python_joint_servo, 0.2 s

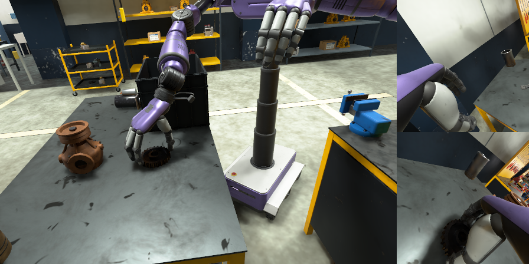R joints 72 -1 -102 35 49 -49 75, 1026 -82 956, 2 2 -100, 97 -26 1, 128, tips 27 3 219, 38 157 220, 6 158 219, -22 152 213, -48 156 191. L joints 62 50 -62 131 22 -92 83, 762 288 1348, 38 -6 -92, -90 -27 -35, 90, tips 27 -24 218, 37 -140 219, 7 -140 220, -22 -141 213, -48 -145 192. Torso joints 765. Camera 1525 625 1539, -65 -57 -50, -63 77 -7
right.servo_j([1.250, -0.016, -1.785, 0.611, 0.855, -0.855, 1.312])
right.gripper.move(0.128)
right.move_thumb(0.027, 0.003, 0.219)
right.move_index(0.038, 0.157, 0.220)
right.move_middle(0.006, 0.158, 0.219)
right.move_ring(-0.022, 0.152, 0.213)
right.move_little(-0.048, 0.156, 0.191)
left.servo_j([1.080, 0.864, -1.079, 2.280, 0.376, -1.607, 1.454])
left.gripper.move(0.090)
left.move_thumb(0.027, -0.024, 0.218)
left.move_index(0.037, -0.140, 0.219)
left.move_middle(0.007, -0.140, 0.220)
left.move_ring(-0.022, -0.141, 0.213)
left.move_little(-0.048, -0.145, 0.192)
torso.move(0.765)

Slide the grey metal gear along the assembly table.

right.servo_j([1.245, -0.015, -1.785, 0.612, 0.850, -0.855, 1.316])
right.gripper.move(0.132)
right.move_thumb(0.027, 0.000, 0.219)
right.move_index(0.038, 0.159, 0.220)
right.move_middle(0.006, 0.161, 0.219)
right.move_ring(-0.022, 0.156, 0.213)
right.move_little(-0.048, 0.159, 0.190)
left.gripper.move(0.089)
left.move_little(-0.048, -0.144, 0.191)
